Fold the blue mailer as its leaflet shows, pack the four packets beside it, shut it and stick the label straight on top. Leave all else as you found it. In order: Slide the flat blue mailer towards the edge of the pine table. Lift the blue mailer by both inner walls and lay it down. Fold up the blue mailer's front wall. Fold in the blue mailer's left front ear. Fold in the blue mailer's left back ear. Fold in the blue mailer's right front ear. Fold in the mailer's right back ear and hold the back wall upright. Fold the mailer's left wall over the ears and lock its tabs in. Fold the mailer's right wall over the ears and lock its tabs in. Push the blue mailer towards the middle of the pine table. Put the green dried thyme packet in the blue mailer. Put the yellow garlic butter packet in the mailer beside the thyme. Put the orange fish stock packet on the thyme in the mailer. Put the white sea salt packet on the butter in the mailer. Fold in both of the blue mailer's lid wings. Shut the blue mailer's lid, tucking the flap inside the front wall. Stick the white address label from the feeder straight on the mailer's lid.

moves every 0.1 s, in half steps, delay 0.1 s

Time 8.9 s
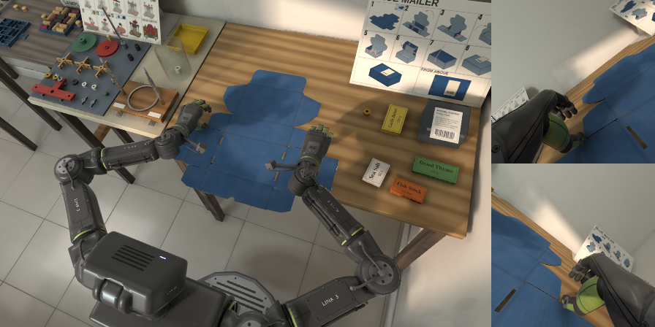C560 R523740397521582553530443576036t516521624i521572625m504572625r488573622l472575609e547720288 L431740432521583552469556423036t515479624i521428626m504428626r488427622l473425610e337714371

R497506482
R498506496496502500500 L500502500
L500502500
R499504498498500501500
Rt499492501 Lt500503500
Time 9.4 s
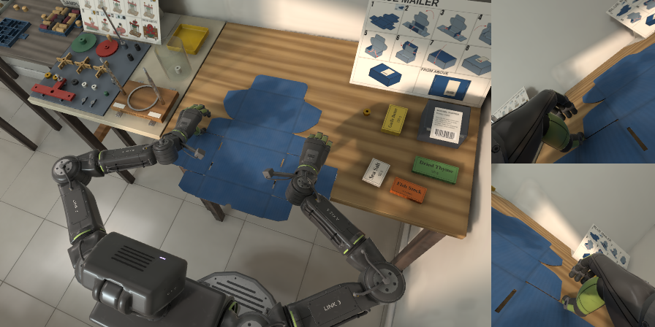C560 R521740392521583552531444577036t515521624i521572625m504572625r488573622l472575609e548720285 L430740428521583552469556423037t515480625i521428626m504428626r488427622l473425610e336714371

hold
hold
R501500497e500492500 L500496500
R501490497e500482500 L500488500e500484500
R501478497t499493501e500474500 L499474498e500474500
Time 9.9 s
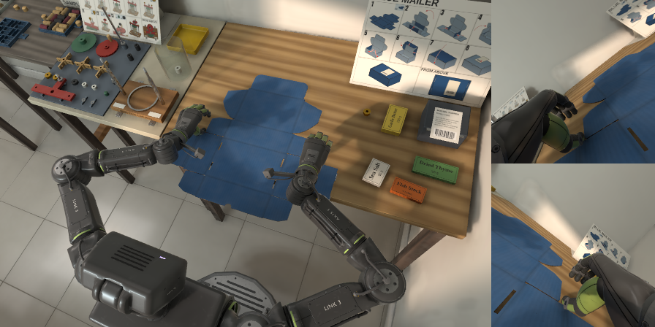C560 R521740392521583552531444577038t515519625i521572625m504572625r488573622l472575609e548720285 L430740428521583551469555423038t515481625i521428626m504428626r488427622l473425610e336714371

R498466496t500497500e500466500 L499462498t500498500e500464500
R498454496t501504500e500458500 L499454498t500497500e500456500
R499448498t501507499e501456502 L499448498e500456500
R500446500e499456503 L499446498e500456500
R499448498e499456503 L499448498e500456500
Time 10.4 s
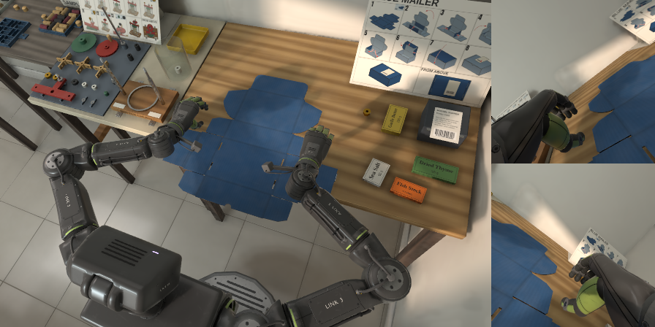C560 R522729392521583552531444577039t515519625i521572625m504572625r488573622l472575609e548710285 L430729428521583551469556423037t515480625i521428626m504428626r488427622l473425610e336704370

R499456498t500502500e500458500 L499456498e500460500
R499462498e500464500 L499462498e500464500
R499466498e500468500 L499466498e503468501
R499462498e500466500 L499462498e500464500
R499464498e500466500 L499464498e500466500
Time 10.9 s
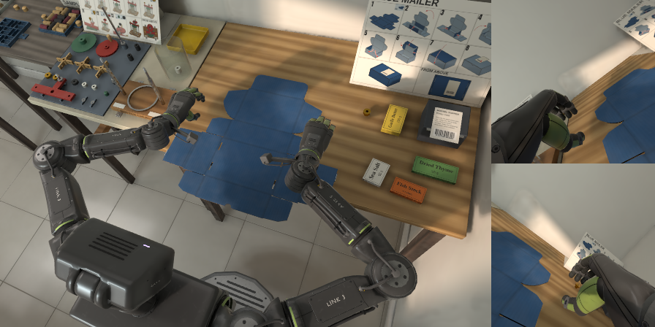C560 R522719392521583552531444577036t515521625i521572625m504572625r488573622l472575609e548699285 L430718428521583551469555423036t515479625i521428626m504428626r488427622l473425610e336693370

R499466498e500468500 L499466498e503468501
R499464498e500466500 L499464498e501468502
R499458498e500460500 L499458498e503460501
R499460498e500460500 L499460498e500460500
R499460498e501464502 L501460497e503462501
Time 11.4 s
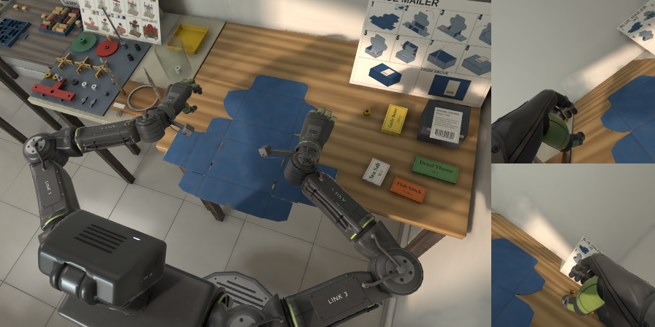C560 R522709392521583552531444577036t515521625i521572625m504572625r488573622l472575609e548689285 L430708428521583552469556423036t515479625i521428626m504428626r488427622l473425610e336683370

R498462496e499466503 L498462496e500464500
R499464498e499466503 L499462498e498466501
R499458498e499462503 L499458498e501462502
R499452498e499456503 L499454498e501456502
R498452496e500454500 L499452498e500454500
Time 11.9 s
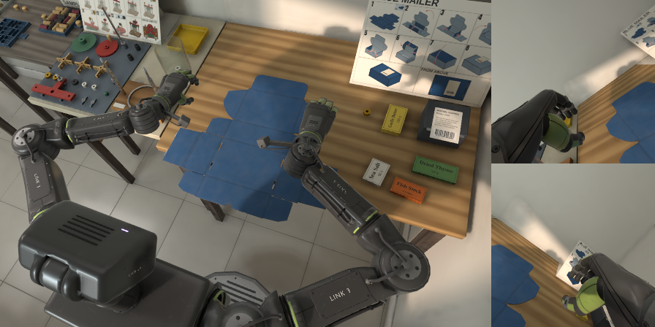C560 R522699392521583552531444577036t515521625i521572625m504572625r488573622l472575609e548679285 L430699428521583551469556423036t515479625i521428626m504428626r488427622l473425610e336673370

R498460496e500460500 L499458498e503462501
R499462498e499464503 L498462496e501464502
R499460498e499460503 L498460496e500460500
R499462498e499464503 L499464498e503464501
R499472498e499470503 L499472498e501470502
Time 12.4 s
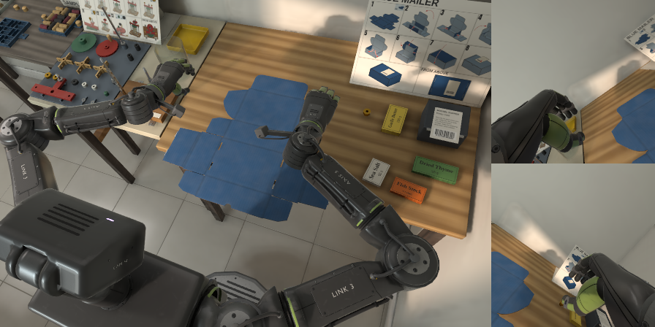C560 R522687392521583552531444577036t515521625i521572625m504572625r488573622l472575609e548668285 L430687428521583552469556423036t515479625i521428626m504428626r488427622l473425610e336662370

R499482498e499478503 L499482498e498478501
hold
hold
hold
hold
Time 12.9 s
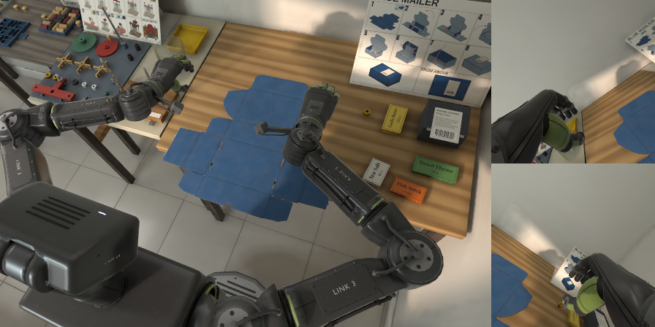C560 R522685392521583552531444577036t515521625i521572625m504572625r488573622l472575609e548663285 L430685428521583551469556423036t515479625i521428626m504428626r488427622l473425610e336657370

hold
hold
Re496528506 L499496498
Re494554507
R499498498e493562505
Re489560509
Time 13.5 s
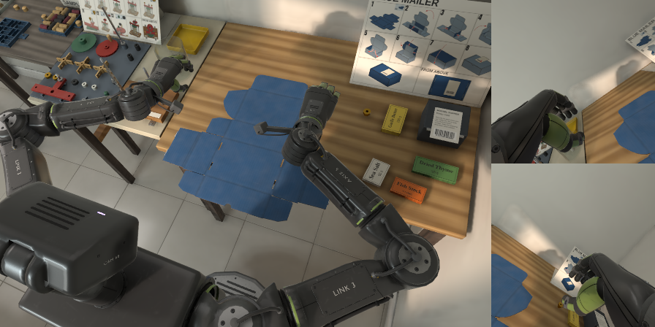C560 R521685392521583552531444577036t515521625i521572625m504572625r488573622l472575609e547669285 L430684428521583552469556423036t515479625i521428626m504428626r488427622l473425610e336657370

Re485562510
Re482564509
Re477566512
Re471566514
Re467566515
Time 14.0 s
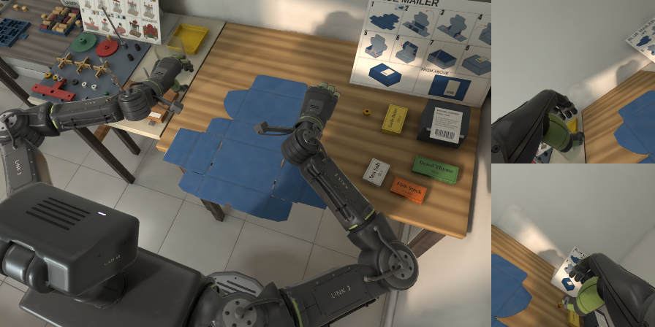C560 R522685392521583551531445577036t515521625i521572625m504572625r488573622l472575609e543686287 L430684428521583552469556423036t515479625i521428626m504428626r488427622l473425610e336657370

Re462564518
Re454566521
R499496498e449564523
Re441562526
Re436558528
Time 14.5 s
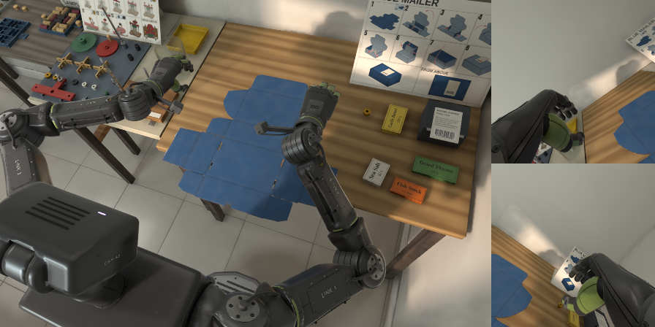C560 R521685392521583551531445577036t515521625i521572625m504572625r488573622l472575609e532703292 L430684428521583552469556423036t515479625i521428626m504428626r488427622l473425610e336657370

Re430554529
R499496498502502499500e426548530
Re422540532
Re417534534
Re430524529
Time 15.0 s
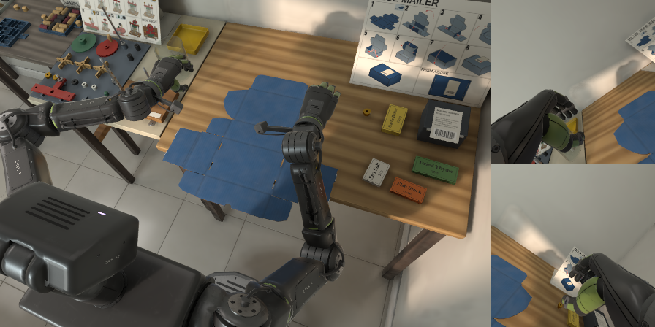C560 R521684392521583552531444577036t515521625i521572625m504572625r488573622l472575609e513717300 L430684428521583552469556423036t515479625i521428626m504428626r488427622l473425610e336657370

hold
R500498496
L503496497
hold
R501498497
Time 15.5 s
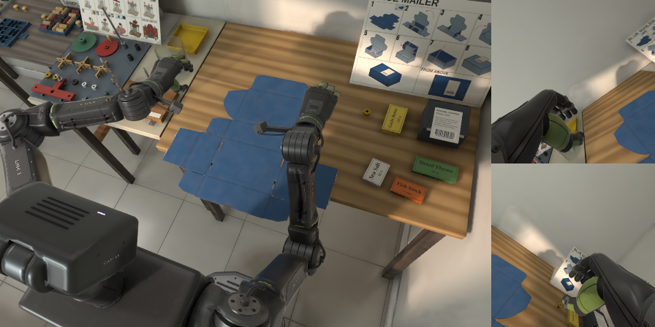C560 R521684392521583552531444577036t515521625i521572625m504572625r488573622l472575609e504720303 L430684428521583552469556423036t515479625i521428626m504428626r488427622l473425610e336657370

R495516478504500498500e509516470 L489516479504500498500
R486544445507500497500e512544424 L473544450509500496500
R480560424511500495500 L462562429511500495500
R478564418513500495500 L460566423511500495500
R478566420511500495500 L462566427511500495500
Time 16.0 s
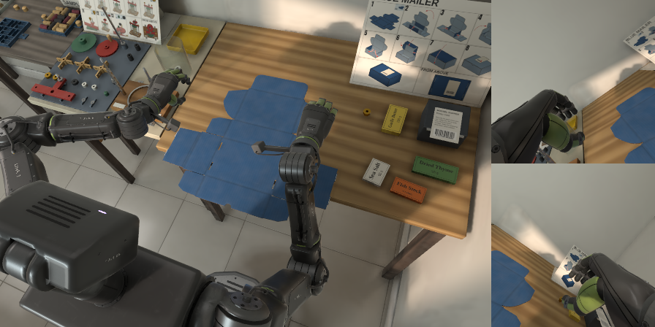C560 R519693383523580556530440574036t515521625i521572625m504572625r488573622l472575609e505728289 L425692420523580556470560426036t515479625i521428626m504428626r488427622l473425610e330663367

R479568422511498495500 L461568432511500495500e468540474
R480568424512500497500 L461568432511500495500e474538474
R482566423512500497500 L462568429512500497500e477540475
R481566421511500495500 L464566426511500495500e477540475
R481568421511500495500 L462566429511500495500e483542474
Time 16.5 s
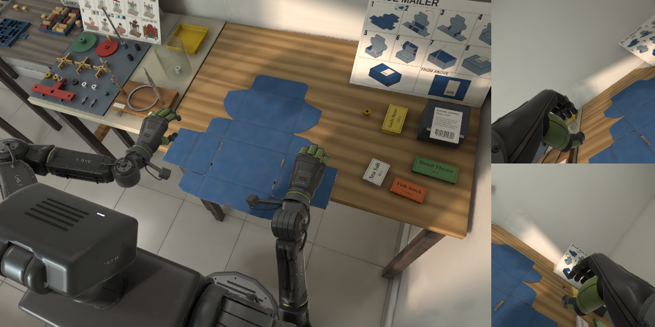C560 R513711362526572565527430567036t515521625i521572625m504572625r488573622l472575609e493739253 L415711401526572564473569433036t515479625i521428626m504428626r488427622l473425610e321674360

R479568422511500495500 L462566429511500495500e488542477
R480568424513500495500 L463568431514500497500e494546479
R482572436517500493500 L468572442517500495500e505552485
R488578449524500490500 L475578454524500490500e520562492
R494586470531500487500 L485584474531500487500
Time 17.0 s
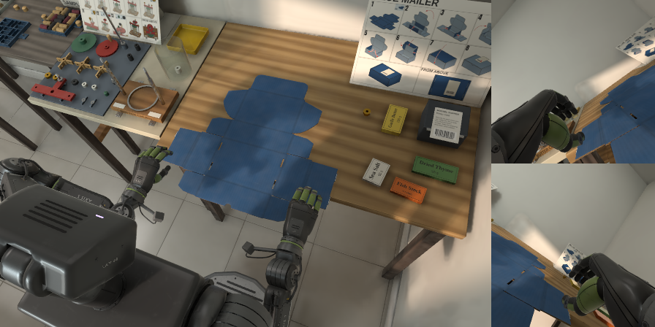C560 R508730343529562573523421557036t515521625i521572625m504572625r488573622l472575609e471733221 L405729383529562573477579443036t515479625i521428626m504428626r488427622l473425610e319687354

R499588492539500484500e433506536 L495586493539502484500e547588487
R503562503532500489500e475516540 L502562504531502487500e536570483
R507526501517502495500e498510520 L503528503
R503502501504500498500e502502506
hold
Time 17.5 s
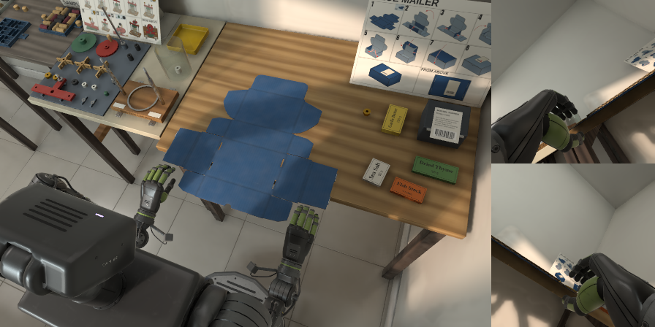C560 R507746340534538586514408535036t515521625i521572625m504572625r488573622l472575609e456733225 L403746381535538586486593465036t515479625i521428626m504428626r488427622l473425610e327704351

hold
R502500499
R502500499
hold
R504498498 L503498501
hold
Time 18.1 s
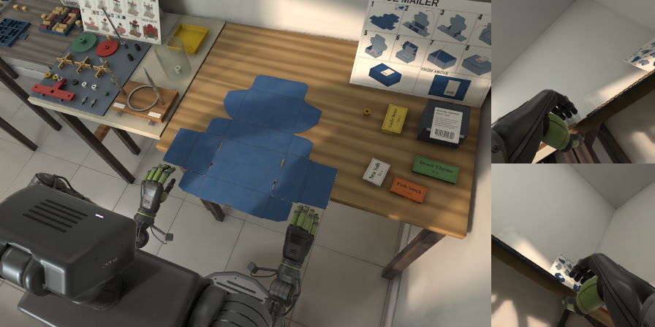C560 R507747340535538586514407535036t515521625i521572625m504572625r488573622l472575609e456732225 L403746381535538586486593465036t515479625i521428626m504428626r488427622l473425610e327704351

hold
R501500502 L503500501
R507500517 L509500516
R513500531e524514521 L515498531
R517500536e528516525 L518498538
R517500536e518516529 L518500538
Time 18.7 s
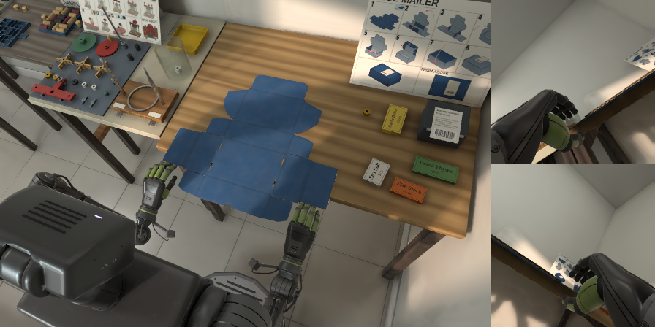C560 R508746342535538586514407535036t515521625i521572625m504572625r488573622l472575609e459734227 L404746383535538586486593465036t515479625i521428626m504428626r488427622l473425610e328703352

R515498537e515516533 L516500539
R514498533e513514531 L514498533
R508498520e508506519 L508496520
Re503502507
R501498497
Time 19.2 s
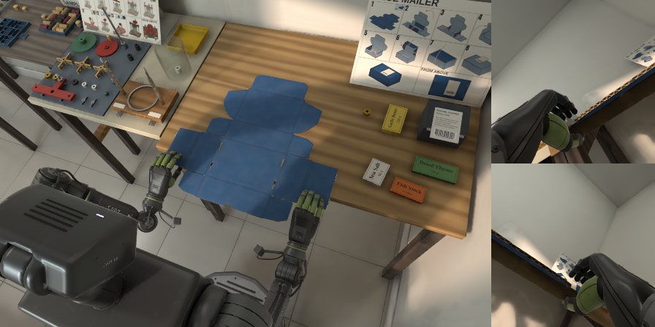C560 R512747352535538586514407535036t515521625i521572625m504572625r488573622l472575609e463738235 L408746394535538586486593465036t515479625i521428626m504428626r488427622l473425610e331702355

hold
hold
hold
L501500497
R499498498
hold
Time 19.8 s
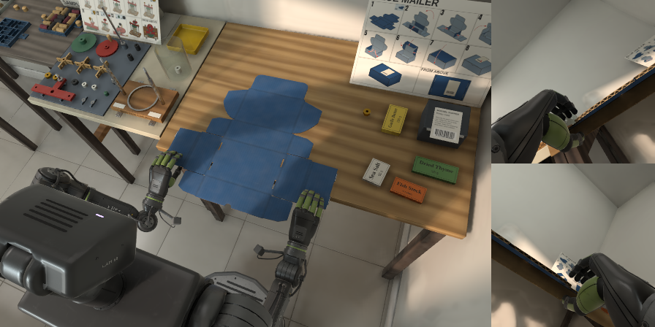C560 R512746352535538586514407535036t515521625i521572625m504572625r488573622l472575609e463738234 L408746394535538586486593465036t515479625i521428626m504428626r488427622l473425610e331702355

L501498497
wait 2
Rt500505500i500495500m500495500r500495500l500495500 Lt500494500i500506500m500506500r500505500l500503500
hold
Rt500505500i500495500m500495500r500495500l500495500 Lt500494500i500506500m500506500r500505500l500503500
Rt500505500i500495500m500495500r500495500l500495500 Lt500494500i500506500m500506500r500505500l500504500
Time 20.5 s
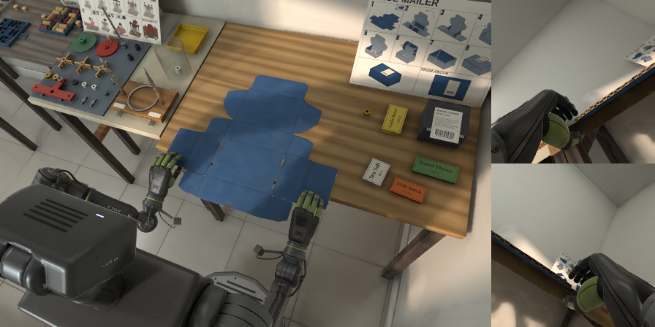C560 R512746352535538586514407535028t515525625i521568625m504568625r488569622l472570609e463738234 L408746394535538586486593465026t515474625i521433626m504433626r488431622l473428610e331703355

Rt500505500i500495500m500495500r500495500l500495500 Lt500495500i500506500m500506500r500505500l500504500
Rt500505500i500495500m500495500r500495500l500495500 Lt500495500i500506500m500506500r500505500l500504500
Rt500504500i500494500m500495500r500495500l500495500 Lt500495500i500507500m500506500r500505500l500505500
Rt500505500i500495500m500495500r500495500l500495500 Lt500495500i500506500m500506500r500505500l500505500
Rt500505500i500494500m500495500r500495500l500495500 Lt500494500i500507500m500506500r500505500l500506500
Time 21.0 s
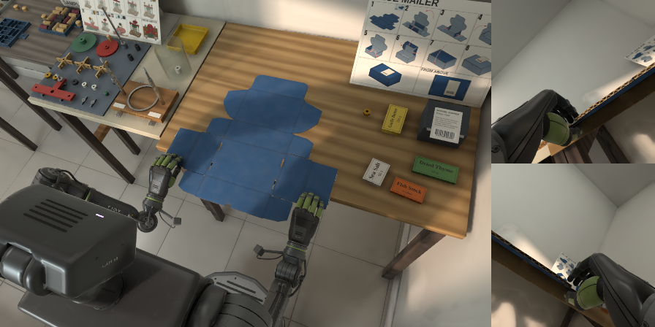C560 R512746352535538586514407535014t515532625i521561626m504561625r488562622l472563609e463738234 L408746394535538586486593465010t515467625i521442626m504442626r488438622l473434610e331703355

Rt500505500i500494500m500495500r500494500l501495500 Lt500494499i500507499m500506499r500505500l500506500
Rt500505500i500494500m500495500r500494500l501494500 Lt499494499m500505499r500505500l500506500
Rt500505500i500494500m500495500r500494500l500495500 Lt500496499m500502499r500510500l500511500
Rt500501500m500497500r500494500l500494500 Lt501488496i499508497m500503498r500509500l500510500
Rt501509497i500495498m500499499r500495500l500495500 Lt502481492i499511495m500505497
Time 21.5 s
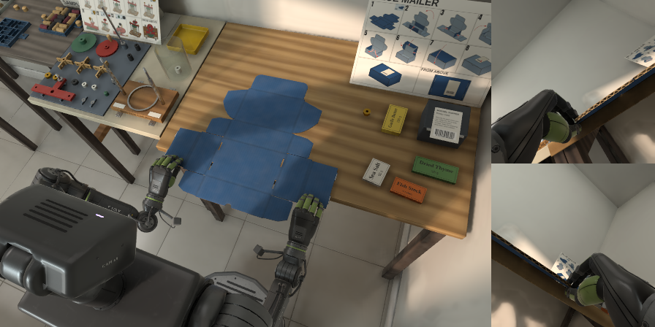C560 R512746352535538586514407535003t515536625i521554627m504554626r487553622l472555609e463738234 L408746394535538586486593465002t515463625i521446626m504446626r487448622l472445610e331703355

Rt502517493i499492496m500497498r500497499 Lt502479491i499512495m500506497r501505498
Rt502523490i499491495m500496497r501496498 L501498497500500500500r501506497
Rt502521491i499490495
Ri499488495m500495498l500499500
hold
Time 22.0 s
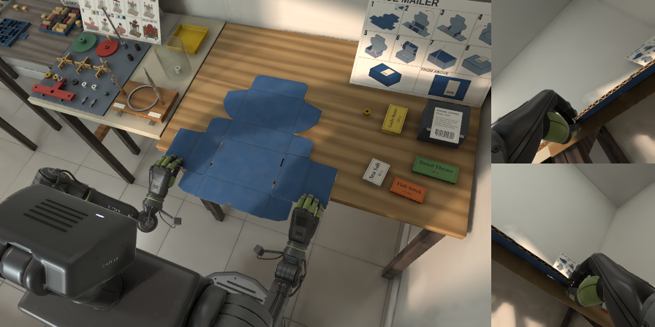C560 R512746352535537586514407535000t516539624i521553625m504553625r488551622l472551609e463738234 L408746394535537586486593466000t515462624i521447626m503447625r487449623l473450610e331703355

hold
R498470490485500506500r500497499 L496472491485500506500
R498440484470500512500 L493442483470500512500
R495426483464500517500 L491426484462500513500
R497428486462502518500 L494426491460498514500
R503434501457500517500 L502430504457498517500e459424500
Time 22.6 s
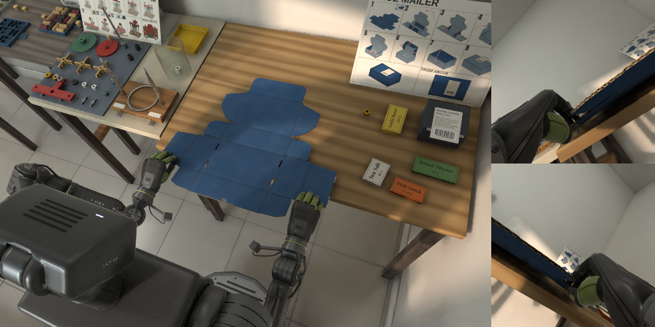C560 R511737349531554578520416550000t516539624i521553625m503552625r487550622l472550609e467736228 L407737391532554578480584450000t516462624i521447626m503448625r487451622l473450610e322693354

R510438515456500518500 L507434517456500518500t500481493i499512495m501503499e473426502
R514448524456500518500t501520493m501496498r501497499 L511442528457500517500e483432507
R515454533456500518500e588514637 L514450533457500517500
R518462540454500519500 L517460541456500518500
R520466548451500518500 L520464548454500519500
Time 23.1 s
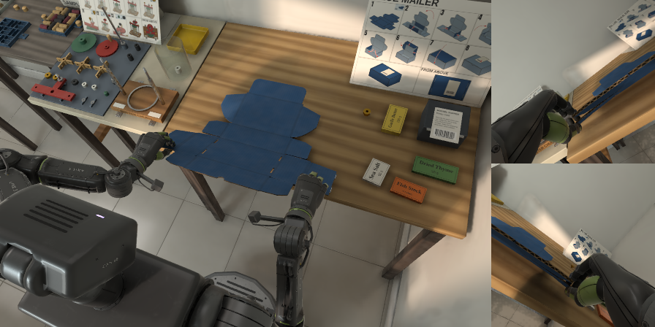C560 R513721354519586547533449580000t516538624i521553626m504553625r488550622l472550609e490739247 L408721395519586547468550420000t516462624i522447626m504448625r487452622l473450610e316675355

R524474553451498518500 L523472556454500519500
R525482557452498520500 L523478557452500520500
R526486559452500520500 L524484559452498520500
R527490560451500518500 L524490559452498520500
R526498563453500517500 L525498561454500519500
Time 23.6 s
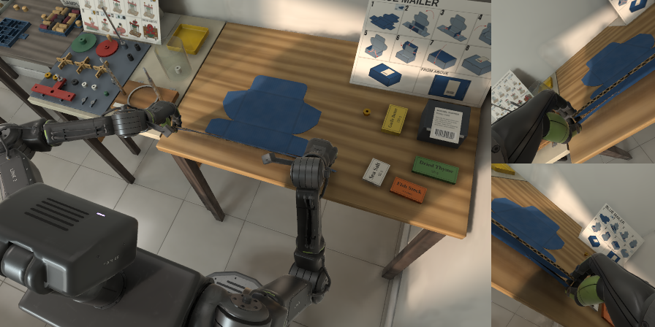C560 R519716368502600506537494593000t516538625i521554626m504553625r488550622l472550609e506728289 L414716410502600506463506407000t516462624i522447626m504448625r487452622l473450610e327664365

R526506565456500518500e528416586 L526506563456500518500
R528522562457500517500t500520492m500497499e527416571 L526520563457500517500
R528536562461500516500e512422562 L525534561460498518500
R524544555464500512500t501522491m500498499e506428552 L522544554466498516500t500479492i498508497m500499500r500501500
R517548543471500509500e506440536 L517550543473500513500t502478492i499508497m500502499
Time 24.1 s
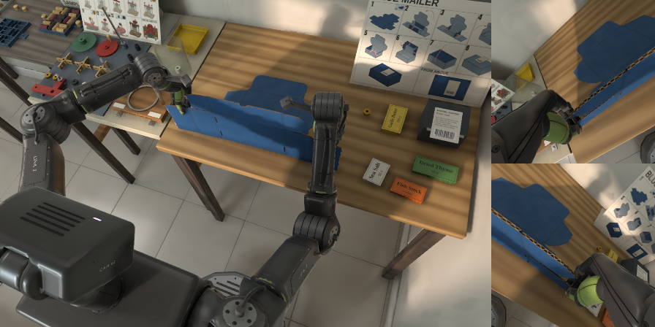C560 R525715383487594468535534587000t516537625i521551625m504550624r488548621l472550609e513704313 L421714425488594468464466413000t515464625i521451624m504450624r488453621l473450610e352660376

R515544531480500508500e504448526 L512548530480500510500
R512538523485502506500e497452525 L506536521484500509500r501503499
R507532512489502505500 L501532508488500507500
L499528498
hold
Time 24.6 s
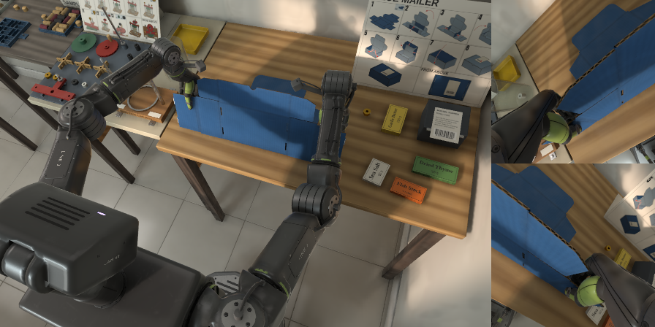C560 R528720391480587454532550580000t516537625i521550624m504550623r488549621l472550609e513686323 L424721433483587454466451420000t515464625i522451624m504451624r488453621l473450610e373663379

R499522492499500498500
Ri499492497m500499500r500498499
hold
hold
Li498507497m500500499
hold
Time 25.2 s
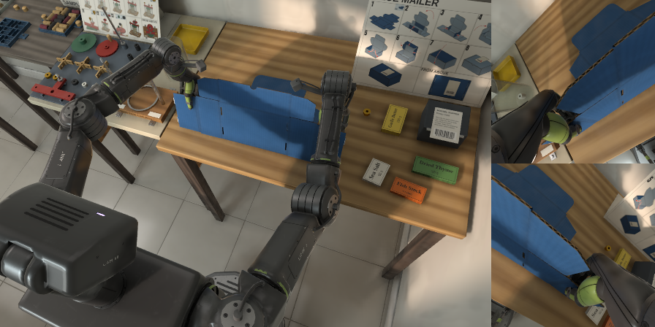C560 R528720391481587454533550580000t516537625i520550625m504550623r488548621l472550609e513686323 L424721433482587454466451420000t515464625i522451624m504451623r488453621l473450610e374663379

hold
hold
hold
Lm500500501
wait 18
R498518490500500500500 L494516490
R494510479509500496500 L489506479509498501500
R488500464519500492500t501521492i500490496 L484496466520498496500
R484490455524500490500 L479488454525500492500r501504498e400488489
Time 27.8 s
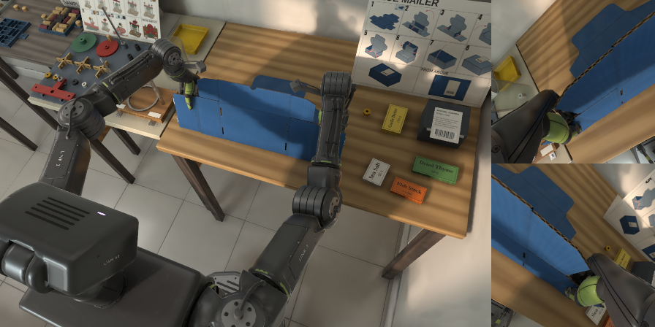C560 R528720391482587455533549581000t516538624i520551625m504551624r488548621l472550609e514690321 L424721433482587455466451419000t515464625i520451624m504450624r488453621l473450610e370663379

R480484446530500488500 L476482445528500489500e400484482
R477480438536500488500 L472478438533500486500t502480492i500510495e394486472
R475482434540500486500 L471482434539500484500
R476488436541500483500 L474488435541500483500
R478494442543500483500 L476496441541500483500
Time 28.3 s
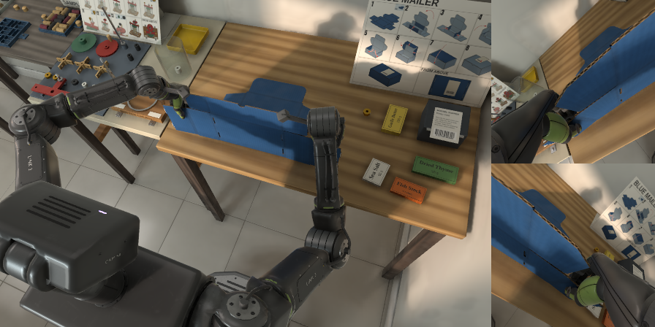C560 R523716378494599485537517591000t516538625i522551625m504551624r488549621l472550609e519710302 L418716420493599485462483409000t516463625i522449625m504449624r488453622l473450610e342659373

R480502446545500484500 L478506446543500483500
R482510451545500484500 L480512450543500483500
R483516453545502484500 L482516451543500483500
R483526453545502484500 L482526456544500482500
R484536457544500482500 L483536457544500482500t500481493i498510496
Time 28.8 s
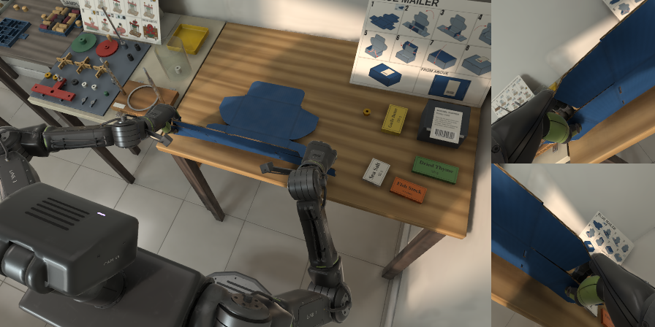C560 R519717367509597521536477590000t516538624i522552625m504551624r488549622l472550609e517727274 L414717408508597521463523410000t516462624i522449625m504449624r488453622l473450610e324666363

R485540458544500482500t500519493i498488495r501496498 L483542459544500482500e482550477
R486540460544500482500 L485542463544500482500e493550483
R486544460547500483500 L485548463544500482500t500482493i498512495r501505497
R488548464547502483500 L486554465544500482500
R491558471543502483500 L488562475543500483500
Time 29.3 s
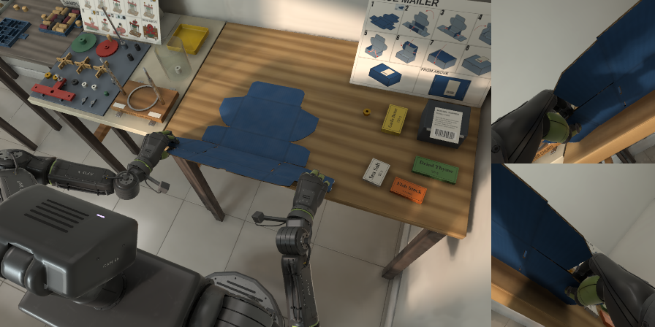C560 R515727357525574562528433569000t516539625i520552625m504551624r488549621l472550609e498735238 L410727398525574562472567431000t516462624i521449625m504449624r488452622l473450610e319680357

R492566480538500482500 L491570482539500484500
R494564485533500486500 L494566490533500486500e541564500
R495558489528500489500 L497558493529498491500e539554501
R497544493520500492500e434500535 L498546496521498494500e534546499
R498534496516500496500e469502525 L499538498515498494500
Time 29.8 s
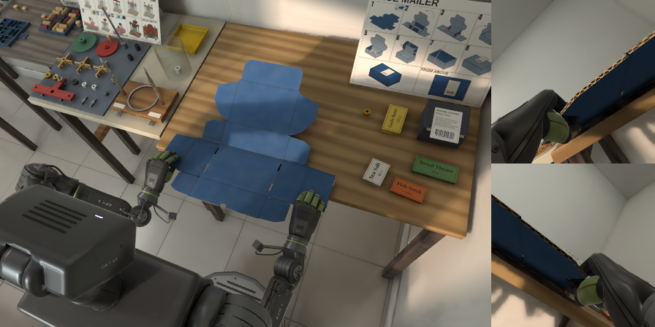C560 R513740352533547582517412544000t516538625i520551625m504551624r488549622l472550609e460737235 L408740394534547582482588457000t515463625i519450625m504449624r487452621l473450610e327698355

R502520499508502499500e488502513 L501524502
Re498500505 L502514504500500500500
L502508504
R503502501497500503500
hold
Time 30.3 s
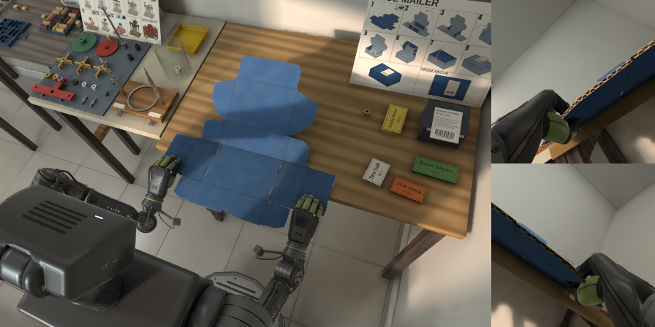C560 R512745351535536586513407534000t515538625i520552625m504552624r488550622l472550609e455737239 L408745393536535587486594467000t515463624i519449625m504448625r487451622l473450610e331702355

R502502504 L502508506
R509502522 L510508524
R517502541e529512525 L518508544
R515502533e526510517 L516508539t500482493i501511495r501506497
R508502514e512504504 L508506520
R501502502e504500498 L502506506
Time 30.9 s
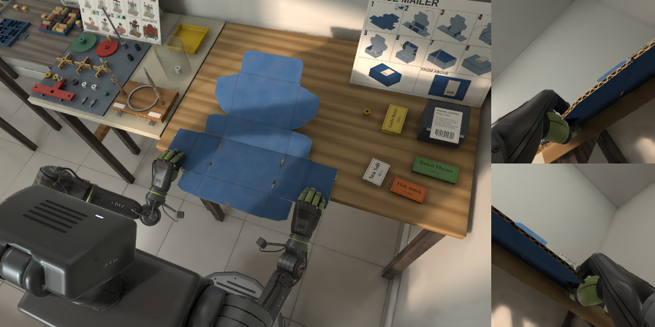C560 R515746357535536586513407534000t515538625i520552625m504552624r488550622l472550609e459739243 L410745399536535586486594467000t515463624i521449625m504448625r487451622l473450610e333702356

Re503500497 Li499510496r502506497
hold
Rt500519493m500496498r501496498
Le490508487
Le480518472
Le477524464
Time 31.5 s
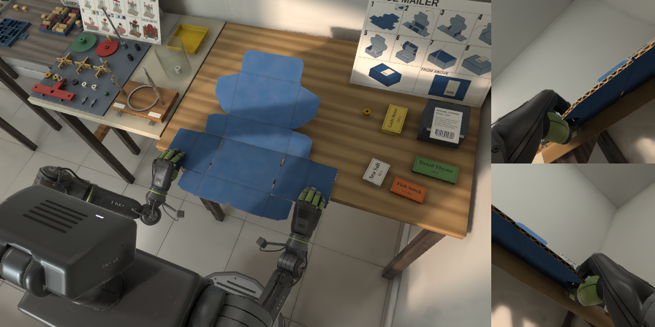C560 R515746357535536586513407534000t515538625i520552625m504552624r488551622l472550609e459739243 L410745399535535586487593467000t515463624i521449625m504448624r488451621l473450610e332703355

L503508501e477526460
Le479524459
Le483524459
Le485526458
Le486526456
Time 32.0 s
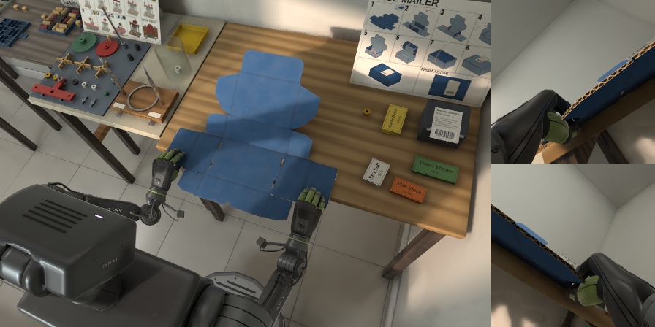C560 R515746357535536586513407534000t515538625i520552625m503552624r488551622l472550609e459739243 L410745399535535587487593467000t515463624i521449625m504448625r488450621l473450610e326710345

Le488526455
Le492526454
Le496528452
Le499528449
Le500528448
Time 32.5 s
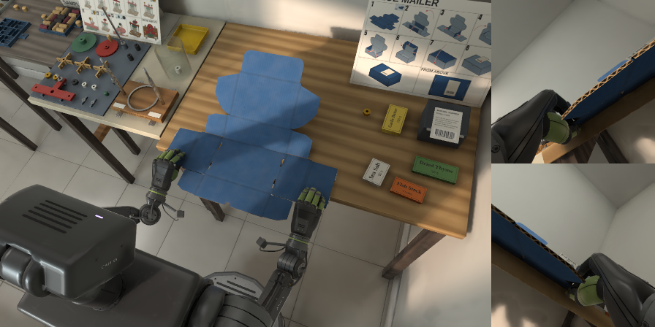C560 R515746357535536586513407534000t515538625i520552625m503552624r488551622l472550609e459739243 L410745399535535587486594467000t515463624i521449625m504448625r488451621l473450610e324717333

L504508500e504530446
Lt500483494m500503499e508530445
Le513530443
Le516528444
Le512520461
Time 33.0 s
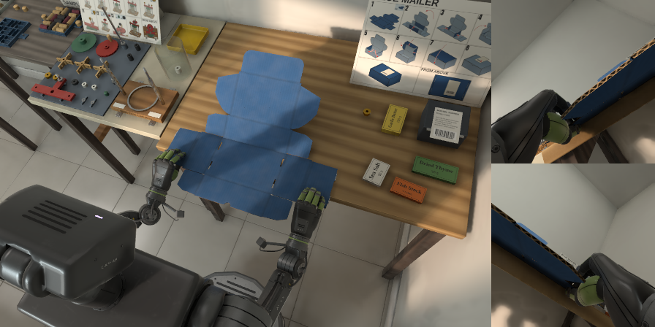C560 R515746357535536586513407534000t515538625i520552625m503552624r488551622l472550609e459739243 L410745399535535587486594467000t515463624i521449625m504448625r488451621l473450610e325724319

Rt501518493i500487494m501495498r500496498
hold
hold
Rt500517494i498489495m500496498 Lt501484495r501505497
Rt500508498i498495498m500499499r500499500 L503508501t500493498i499504498m500501499r500502499
Rt500499500i499501500m500501500r500501500 Lt500501500i500499500m500499500r500499500
